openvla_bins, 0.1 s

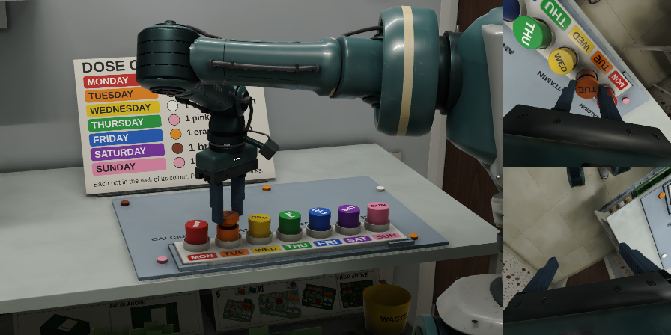R 580 -93 1523, -1 95 32, -100 -3 7, 110. L -43 80 1494, 0 94 33, -68 24 -70, 39. Base. Camera 641, 1 -95 -32

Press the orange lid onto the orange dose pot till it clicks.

128 128 128 128 128 128 255 128 132 129 128 128 128 77 128 128 128
